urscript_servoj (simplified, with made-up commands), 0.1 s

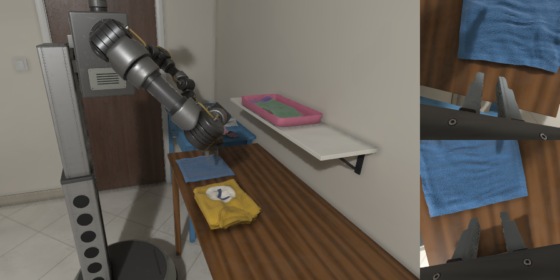R joints 40 28 -68 98 -59 -42 42, 462 -99 140, 23 31 -92, 97 -7 22, 31. L joints 70 38 -112 95 -35 -15 40, 498 205 141, 17 -30 -94, -97 12 -21, 20. Torso joints 933. Base. Camera 19 -1168 699, 35 86 -38, 93 -37 1
right: servoj([0.7029, 0.4934, -1.1913, 1.7160, -1.0296, -0.7274, 0.7350])
right: rq_move(182)
left: servoj([1.2173, 0.6568, -1.9602, 1.6540, -0.6140, -0.2686, 0.6942])
left: rq_move(209)
set_torso([0.933])
set_base([0.000, 0.000, 0.0000])

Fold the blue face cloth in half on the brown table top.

right: servoj([0.6945, 0.4946, -1.1769, 1.7117, -1.0270, -0.7211, 0.7683])
left: servoj([1.2213, 0.6521, -1.9587, 1.6400, -0.6215, -0.2532, 0.6899])
set_base([0.000, 0.000, 0.0002])
